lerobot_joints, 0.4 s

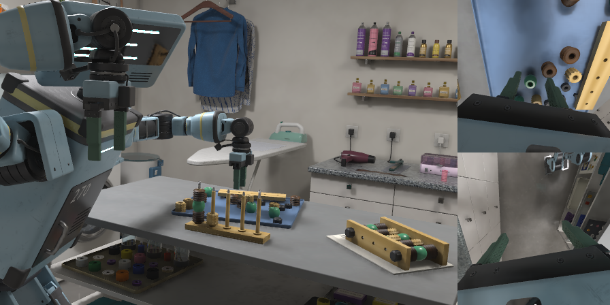R joints 40 123 19 118 135 -101 34, 308 -379 1194, 0 0 -100, 0 100 0, 110. L joints 109 82 -79 93 90 -93 -3, 446 549 940, 0 -1 -100, 24 97 -1, 50. Torso joints 404. Base. Camera 644 -1252 1338, -13 98 -15, 99 14 4
{"right_j1.pos": 40.3, "right_j2.pos": 122.5, "right_j3.pos": 18.8, "right_j4.pos": 117.7, "right_j5.pos": 134.5, "right_j6.pos": -100.7, "right_j7.pos": 33.8, "right_grip.pos": 100, "left_j1.pos": 109.1, "left_j2.pos": 82.2, "left_j3.pos": -79.0, "left_j4.pos": 92.8, "left_j5.pos": 89.6, "left_j6.pos": -93.0, "left_j7.pos": -3.2, "left_grip.pos": 46, "t1.pos": 404.0, "forward.pos": 0.0, "left.pos": 0.0, "turn_left.pos": 0.0}

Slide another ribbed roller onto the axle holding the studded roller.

{"right_j1.pos": 40.3, "right_j2.pos": 122.5, "right_j3.pos": 18.8, "right_j4.pos": 117.7, "right_j5.pos": 134.5, "right_j6.pos": -100.7, "right_j7.pos": 33.8, "right_grip.pos": 100, "left_j1.pos": 106.5, "left_j2.pos": 80.8, "left_j3.pos": -79.5, "left_j4.pos": 83.9, "left_j5.pos": 88.4, "left_j6.pos": -89.8, "left_j7.pos": -10.4, "left_grip.pos": 46, "t1.pos": 403.8, "forward.pos": -0.1, "left.pos": 0.0, "turn_left.pos": 0.0}
